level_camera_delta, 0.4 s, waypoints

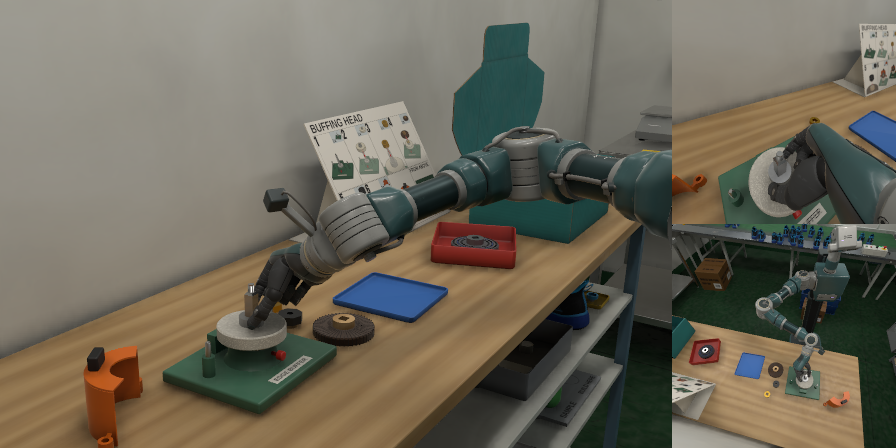R -113 445 1013, -56 82 -10, -16 1 99, 24, tips 15 19 125, 14 73 126, 7 44 68, -10 41 61, -22 40 55. Base. Camera 538, 0 29 96, 100 -1 0

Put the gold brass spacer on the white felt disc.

R500497500500500500508t500495500i501506500m500500506r500500504l500499504 B500500500
